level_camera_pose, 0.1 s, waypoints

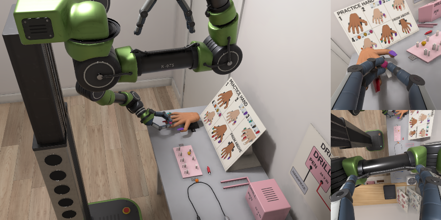R 12 393 806, 0 100 0, 98 0 22, 126, tips 0 -75 146, 12 74 147, -12 74 147. L 55 1165 1262, 96 27 -6, -18 42 -89, 3, tips 0 11 145, 12 -12 147, -12 -7 146. Base. Camera 2021, 2 65 76, 100 -3 0
R503598451500600500598500522126t500500500i500500500m500500500 L514791566596527494482542411003t500500500i500500500m500500500 B500500500

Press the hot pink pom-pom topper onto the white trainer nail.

R503598452 L514793566596528494482542411000t500488494i500513495m500507497
